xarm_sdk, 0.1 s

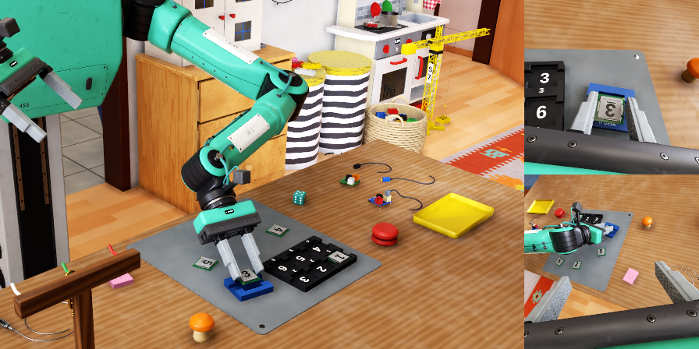R 503 -161 1042, 56 52 -65, 57 -81 -15, 110. L 734 78 777, 77 -8 -63, -10 -99 0, 36. Camera 1625 -634 1495, -70 58 -42, 62 78 5
right.set_servo_cartesian([503.0, -161.2, 1042.2, -166.9, -48.5, 25.3])
right.set_gripper_position(850)
left.set_servo_cartesian([733.6, 77.9, 777.0, 179.8, -51.0, -5.8])
left.set_gripper_position(282)

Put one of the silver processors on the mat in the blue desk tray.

left.set_servo_cartesian([740.0, 77.3, 771.3, 179.5, -48.4, -5.5])
left.set_gripper_position(236)
